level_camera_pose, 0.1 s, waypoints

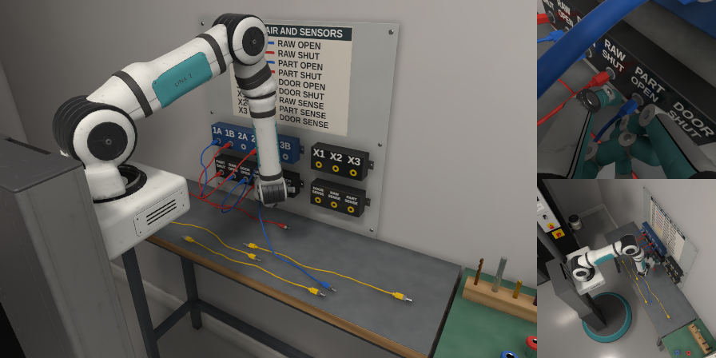R -23 646 1167, -6 48 88, 79 56 -25, 30, tips 0 -23 149, -14 4 120, 15 22 108, -15 12 147, 20 7 92. Base. Camera 1646, -2 46 89, 100 4 0
R494661542494548588579556475030t500500500i500500500m500500500r500500500l500500500 B500500500

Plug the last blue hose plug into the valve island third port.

R494662542494548588579556475025t500506497i500500498r505500500l500500502
